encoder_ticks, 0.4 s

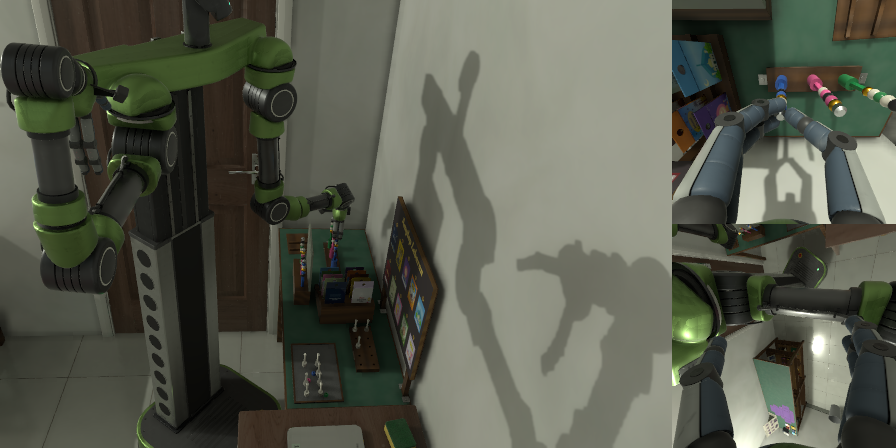R joints 58 78 109 4 108 -3, 188 -405 1703, -23 36 -90, 56 -71 -43, 126, tips 0 -75 146, 12 74 147, -12 74 147. L joints 76 -4 87 -32 -59 -122, 131 611 895, 2 -2 -100, -55 83 -3, 1, tips 0 9 145, 12 -6 146, -12 -11 147. Torso joints 832. Base. Camera 1021 -940 2165, -42 71 -56, 83 55 9
2707,2932,3294,2092,3274,2009,126,0,-75,146,12,74,147,-12,74,147,2913,2003,3040,1686,1373,664,1,0,9,145,12,-6,146,-12,-11,147,832,0,0,2048

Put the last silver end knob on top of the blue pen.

2707,2932,3294,2092,3274,2009,126,0,-75,146,12,74,147,-12,74,147,2916,1997,3044,1697,1394,636,0,0,9,145,12,-6,146,-12,-11,147,832,0,0,2048
